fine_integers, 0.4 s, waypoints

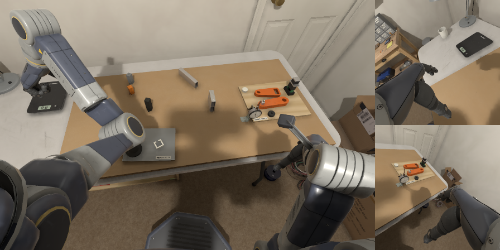R 340 -251 252, 13 13 -98, 70 -72 0, 96, tips 15 -12 123, 21 106 124, 4 106 125, -13 107 122, -28 104 102. L 460 487 291, 13 -7 -99, 29 -95 10, 96, tips 15 12 123, 24 -105 124, 6 -106 125, -10 -40 68, -22 -39 63. Base. Head 7 57. Camera 103 10 715, 54 7 -84, 13 -99 0
34008,-25139,25225,-28348,-11490,-2677,9600,1493,-1193,12310,2112,10562,12425,394,10616,12531,-1256,10666,12164,-2816,10434,10224,46007,48708,29143,30128,4633,1824,9600,1505,1226,12299,2360,-10538,12435,588,-10614,12531,-1010,-3972,6831,-2171,-3879,6325,0,0,0,1291,9894

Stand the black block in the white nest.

34009,-25137,25229,-28350,-11483,-2697,9600,1493,-1193,12310,2112,10562,12425,393,10616,12531,-1256,10666,12164,-2816,10434,10224,47243,47201,28316,30568,4416,2673,9046,1512,512,12466,2360,-9909,12567,587,-10121,12529,-1007,-3969,6528,-2060,-3896,5844,0,0,0,1291,9894
